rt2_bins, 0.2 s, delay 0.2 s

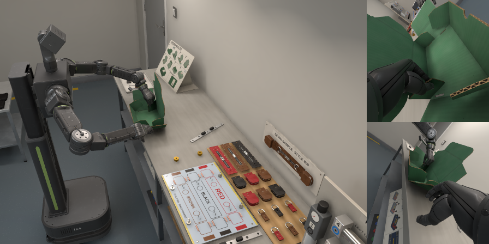R 489 -259 884, 15 26 -96, 47 83 30, 47, tips 12 10 105, 18 69 105, 3 69 105, -10 70 102, -24 72 92. L 591 100 870, 20 7 -98, -33 94 0, 0, tips 13 -35 104, 14 -44 105, 5 -38 53, -9 -36 47, -18 -35 43. Base. Camera 275 -1713 1947, 24 80 -55, 96 -29 1

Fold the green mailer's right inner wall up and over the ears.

0 127 148 137 128 128 117 81 128 127 128 128 130 128 128 130 128 128 130 128 128 129 128 128 128 128 128 128 128 255 128 128 128 128 128 128 128 128 128 128 128 128 128 128 128 128 128 128
